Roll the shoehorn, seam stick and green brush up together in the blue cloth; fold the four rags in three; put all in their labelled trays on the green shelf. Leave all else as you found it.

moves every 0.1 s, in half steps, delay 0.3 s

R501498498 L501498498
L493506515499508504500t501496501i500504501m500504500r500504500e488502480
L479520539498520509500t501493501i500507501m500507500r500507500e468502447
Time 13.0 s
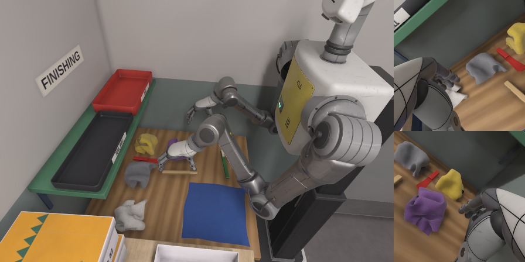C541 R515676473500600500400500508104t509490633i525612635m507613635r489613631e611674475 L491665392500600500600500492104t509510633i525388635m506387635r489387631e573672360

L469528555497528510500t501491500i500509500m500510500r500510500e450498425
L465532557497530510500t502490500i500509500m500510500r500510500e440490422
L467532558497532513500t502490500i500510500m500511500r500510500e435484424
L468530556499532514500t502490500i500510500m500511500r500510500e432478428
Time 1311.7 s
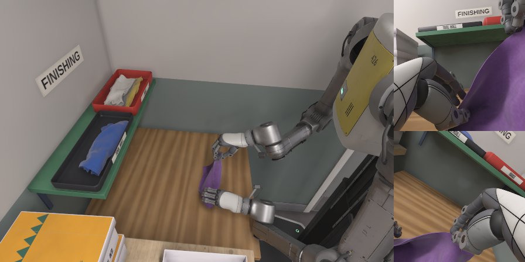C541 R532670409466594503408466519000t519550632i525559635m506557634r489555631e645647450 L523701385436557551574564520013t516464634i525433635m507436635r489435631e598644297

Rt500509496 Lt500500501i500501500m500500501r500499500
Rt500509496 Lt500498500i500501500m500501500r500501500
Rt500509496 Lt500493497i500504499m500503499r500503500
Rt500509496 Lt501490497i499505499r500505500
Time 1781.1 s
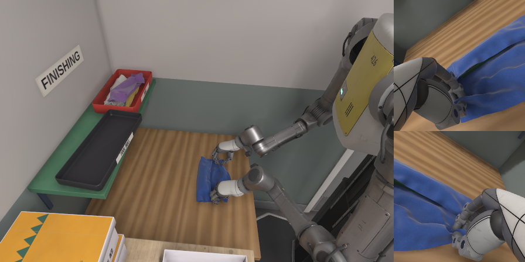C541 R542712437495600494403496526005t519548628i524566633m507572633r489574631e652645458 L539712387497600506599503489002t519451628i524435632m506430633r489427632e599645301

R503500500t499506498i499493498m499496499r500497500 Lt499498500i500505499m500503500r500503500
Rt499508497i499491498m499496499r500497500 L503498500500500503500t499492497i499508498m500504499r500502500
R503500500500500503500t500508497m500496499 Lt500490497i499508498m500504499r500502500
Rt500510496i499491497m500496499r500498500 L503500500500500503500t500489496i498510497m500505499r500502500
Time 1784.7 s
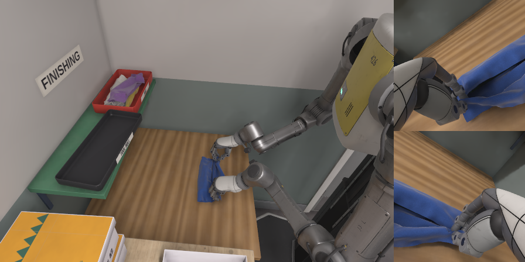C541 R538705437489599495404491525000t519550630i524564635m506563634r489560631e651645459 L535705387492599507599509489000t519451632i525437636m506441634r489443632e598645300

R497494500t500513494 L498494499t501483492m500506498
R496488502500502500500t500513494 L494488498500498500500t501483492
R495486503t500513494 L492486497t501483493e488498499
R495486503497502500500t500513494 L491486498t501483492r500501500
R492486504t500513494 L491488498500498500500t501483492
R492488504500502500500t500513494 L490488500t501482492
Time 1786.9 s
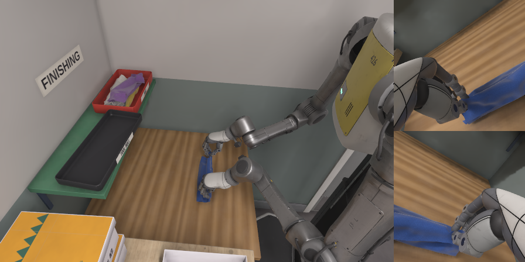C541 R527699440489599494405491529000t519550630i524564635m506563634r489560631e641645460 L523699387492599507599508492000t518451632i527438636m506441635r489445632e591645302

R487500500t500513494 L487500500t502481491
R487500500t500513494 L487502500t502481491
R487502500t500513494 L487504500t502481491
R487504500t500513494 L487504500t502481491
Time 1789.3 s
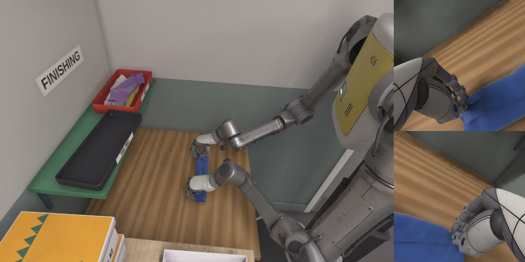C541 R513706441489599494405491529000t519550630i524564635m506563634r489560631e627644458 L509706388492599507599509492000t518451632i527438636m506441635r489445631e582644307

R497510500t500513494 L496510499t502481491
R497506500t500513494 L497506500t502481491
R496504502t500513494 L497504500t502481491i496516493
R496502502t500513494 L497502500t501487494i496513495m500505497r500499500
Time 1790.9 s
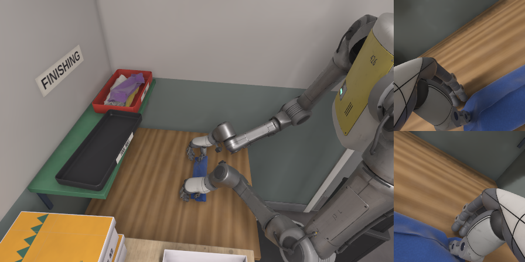C541 R508710441489599494405491529017t516534634i525567635m507567635r489568631e622643456 L505710388492599507599509492017t515468634i525435635m507435635r489435631e579643308

R500490500t500499500i500502500m500502500r500501500 L500488503t500501500i500499500m500499500r500499500
R501488498t499497500i500503500m500504500r500504500 L502486501t499504500i500496500m500496500r500496500
R502486497t500498500i500501500m500501500r500501500 L503484502t500501500i500499500m500499500r500499500
R504484498t500497500i500502500m500502500r500502500 L503484502t500503500i500497500m500497500r500497500
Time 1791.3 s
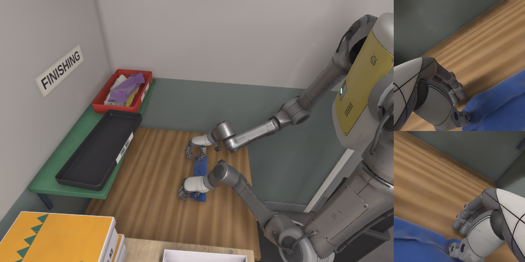C541 R508708442489599494405491529024t515531634i525571635m507571635r489571631e622643456 L504708389492599507599509492022t515469634i525431635m507430635r489430631e578643309

R504482498r500501500 L503482502t500501500i500499500m500499500r500499500
R505480497m500502500r500502500 L505480504t500502500i500497500m500498500r500498500
R507478495t500499500i500501500r500502500 L508478503i500499500m500499500
R508476496t500499500i500501500 L509476505t500502500i500498500m500498500r500498500
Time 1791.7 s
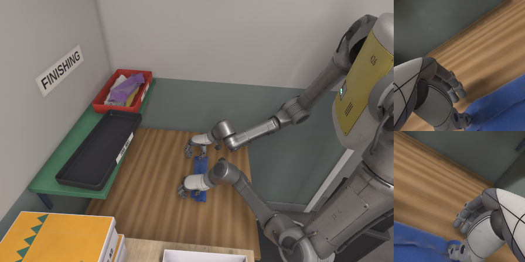C541 R508706441489599494405491529030t515528634i525574635m507574635r489574631e622643457 L504706389492599507599509492028t515471634i525428635m507427635r489427631e578643308

R508474496 L510476503
R505482497e500498510 L506484502
L503494500
hold
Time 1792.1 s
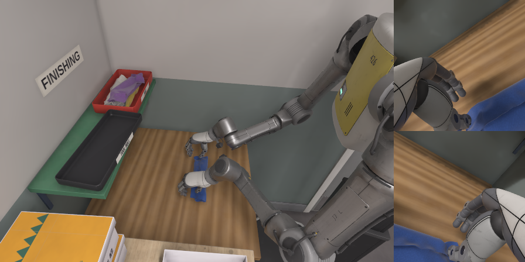C541 R509702441489599494405491529033t515526634i525575635m507575635r489576631e624643458 L505701390492599507599509492032t515473634i525425635m507425635r489425631e578643308

hold
R507498495500498503500 L512498501500500503500
R511498489499498504500 L520498503
R513498487499498507500 L525498504501498506500
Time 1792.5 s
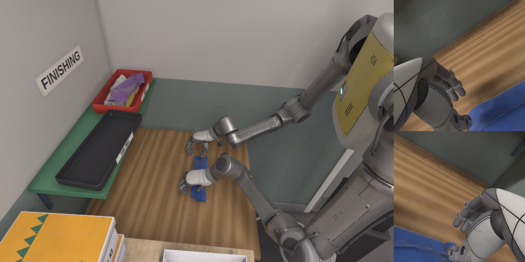C541 R509700440489599494405491529033t515526634i525575635m507575635r489576631e624643459 L505699390492599507599509492033t515474634i525424635m507424635r489424632e579643308

R510498487499498507500 L522500505499498507500e510504500
R510502490499498507500 L518500504499498507500
R507502491499498507500 L516500502501500506500
R507502495499498507500 L514502501501500506500
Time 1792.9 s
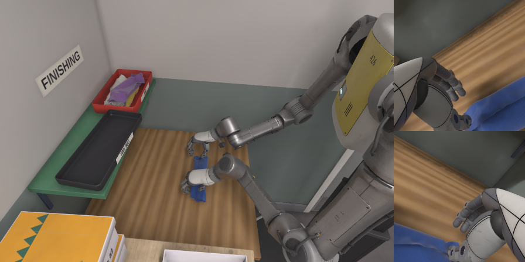C541 R511699438486599494405488528033t515526634i525575635m507575635r489576631e626643458 L508699391490599507599511493033t515474634i525424635m507424635r489424632e581644308

R508500496 L512502501501498506500
R507502498500498503500 L508504499
R504504498 L506506499502500501500
R503510500 L504510498
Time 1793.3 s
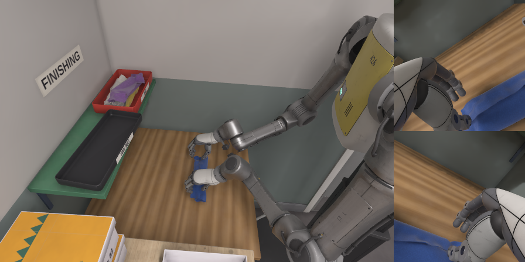C541 R512700437481598493405484526033t515526634i525575635m507575635r489576631e629644457 L511700391485599507599516493033t515474634i525424635m507424635r489424632e584644308

R503512500 L503514500
R503514500 L503516500
R503514500 L504516501
R503510500 L503510500
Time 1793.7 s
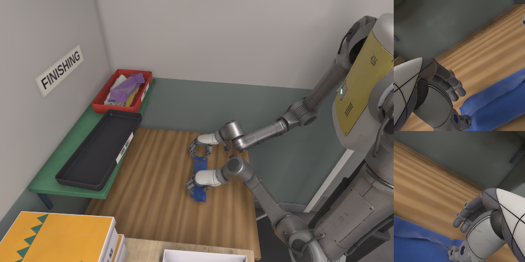C541 R512701437480598493405483525033t515526634i525575635m507575635r489576631e631645456 L512701391483598508598517494033t515474634i525424635m507424635r489424632e585645308

hold
L501498498
hold
hold
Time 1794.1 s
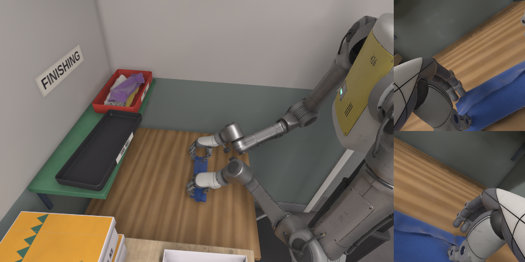C541 R513704437481598493405483526033t515526634i525575635m507575635r489576631e631645455 L513705392483598508598517494033t515474634i525424635m507424635r489424632e586645308

R500498500 L498500499
R496498502 L494500498
R493498502 L491500498
R493500502 L491500498
R494500501 L491500498
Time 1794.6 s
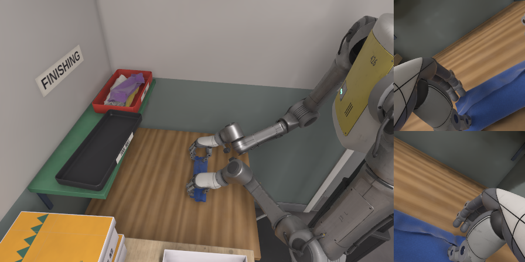C541 R512704437480598493405483526033t515526634i525575635m507575635r489576631e631645455 L512705391483598508598517494033t515474634i525424635m507424635r489424632e585645308

R496498502 L493500499
R494498501 L492498501
R493500502 L492498501
R492500501 L490498500
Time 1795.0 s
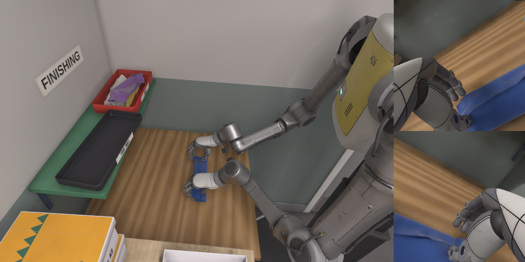C541 R511705437480598493405483525033t515526634i525575635m507575635r489576631e629645455 L510705391483598508598517494033t515474634i525424635m507424635r489424632e584645309

R492498501 L490498500
R492498501 L490498500
R492498501 L490498500
R492498501 L489498501
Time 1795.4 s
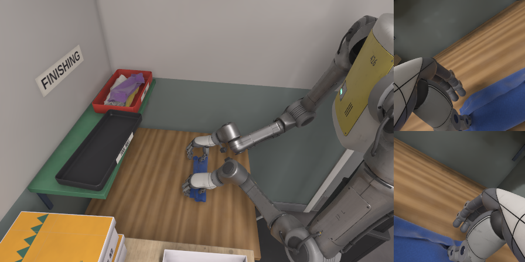C541 R509705437480598493405483526033t515526634i525575635m507575635r489576631e627644455 L508705391483598508598517494033t515474634i525424635m507424635r489424632e583644309

R492498501 L489498501
R492500501 L489498501
R492500501 L490500500e485496503
R490500500 L490500500e483496502
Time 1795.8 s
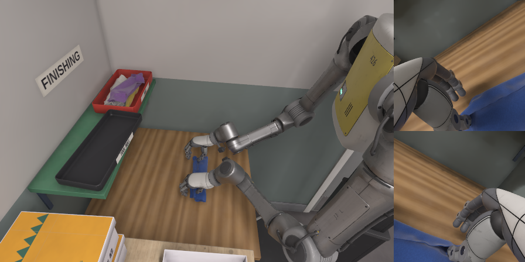C541 R507705438480598493405483526033t515526634i525575635m507575635r489576631e625644455 L505705391483598508598517494033t515474634i525424635m507424635r489424632e581644310

R489500501 L487500500
R489502501 L489500501
R490502503 L489500501
R490502503 L489502501
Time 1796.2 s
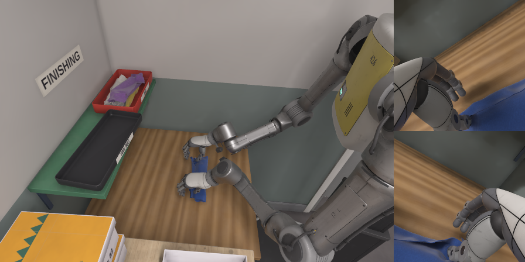C541 R504705438480598493405483525033t515526634i525575635m507575635r489576631e623644454 L503706392483598508598517494033t515474634i525424635m507424635r489424632e579644310

R492502501 L489502501
R494500501 L493500499
hold
hold
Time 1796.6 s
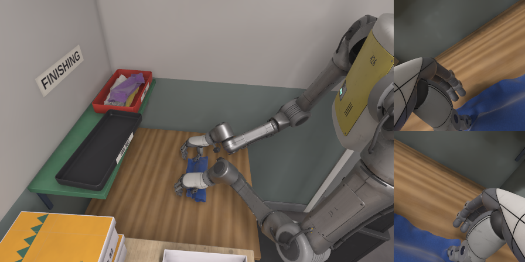C541 R502706438481598493405483526033t515526634i525575635m507575635r489576631e620643454 L500706392483598508598517494033t515474634i525424635m507424635r489424632e577643312

hold
R503488500 L503488500
R504480501 L503478500
R503476502e501496518 L502476497
R505478504 L504478498
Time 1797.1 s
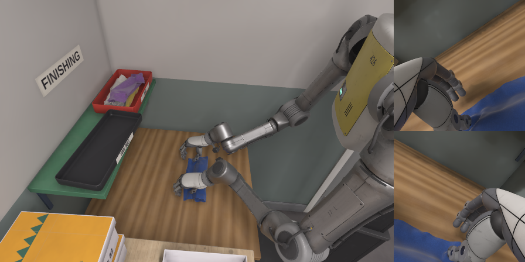C541 R501706438480598493405483526033t515526634i525575635m507575635r489576631e619643454 L499706392483598508598517494033t515474634i525424635m507424635r489424632e576643312

R502480504 L504482498
R503486502t500498500i500502500m500502500r500502500 L504486498t500502500i500499500m500499500r500499500
R505492504500500497500t500497500 L505494497500500497500t500503500i500498500m500498500r500498500
R508498503t500498500 L507498498t500501500i500499500m500499500r500499500
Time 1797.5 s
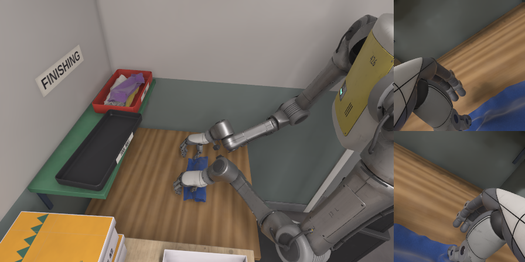C541 R502702439480598493405483526033t515526634i525575635m507575635r489576631e620643457 L499702392483598508598517494033t515474634i525424635m507424635r489424632e577643311

R508498503499500494500t499497500i500503500m500503500r500503500 L508498496499500494500t499503500i500496500m500496500r500496500
R510498503501500493500t500498500i500502500m500502500r500502500 L511498496499500494500t500501500i500499500m500499500r500498500
R512498504501500493500t499496500i500504500m500504500r500504500 L512498494499500494500t499504500i500496500m500496500r500496500
R515498504499500494500t500498500i500501500m500501500r500501500 L512498494499500494500t500501500i500499500m500499500r500499500
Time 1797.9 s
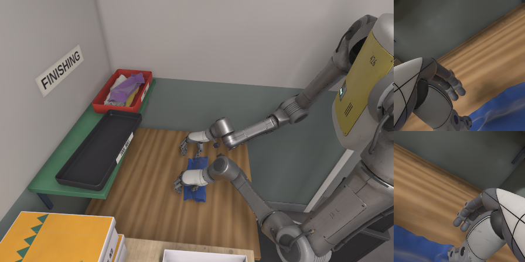C541 R502701440482598493405484526037t514524634i525577635m507577635r489578631e620642458 L500701391485599508599516494037t514476634i525423635m507423635r489422632e577643310

R518498504499500494500t499496500i500504500m500504500r500504500 L513498493499500494500t499504500i500496500m500496500r500496500
R519498505501500496500t500499500i500501500m500501500r500501500 L516498492499500494500t500501500i500499500m500499500r500499500
R519498505501500496500t499496500i500504500m500504500r500504500 L518498494499500494500t499504500i500496500m500496500r500497500
R521500506501500493500t500499500i500501500m500501500r500501500 L518498494499500494500t500501500i500499500m500499500r500499500e498498493
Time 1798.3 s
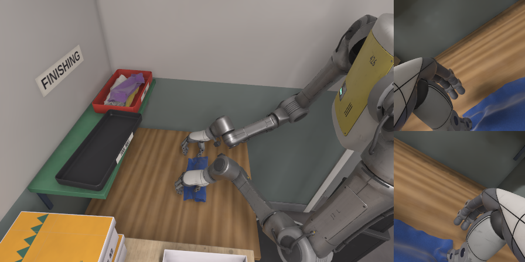C541 R504701441486599493404488526044t514521634i525581635m507581635r489582631e621642460 L502701390488599507599512494042t514478634i525420635m507420635r489419632e577643309

R523500506501500493500t499496500i500504500m500504500r500504500 L521500493499500494500t499504500i500496500m500496500r500496500
R525498504499500494500t500499500i500501500m500501500r500501500 L521498493499500494500t500501500i500499500m500499500r500499500
R528498504499500494500t499496500i500504500m500504500r500504500 L525500491499500494500t499504500i500496500m500496500r500496500
R528500507499500494500t500499500i500501500m500501500r500501500 L525500491499500494500t500501500i500499500m500499500r500499500
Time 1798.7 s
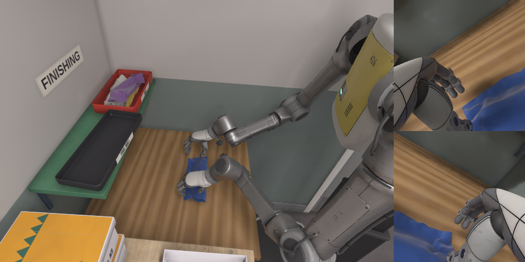C541 R509701442490599493404492526050t513518634i525584635m507584635r489585631e623642462 L506701389493600507600507494049t513482634i525416635m507416635r489416632e579643307

R531502506501500493500t499496500i500504500m500504500r500504500 L526500490499500494500t499504500i500496500m500496500r500496500
R529500505t499494500i500507500m500506500r500506500 L523498490499500494500t499507499i500494500m500494500r500494500
R518500504501500496500t499494500i500506500 L515498494i500494500m500494500r500493500
R507498501 L507500498r500496500
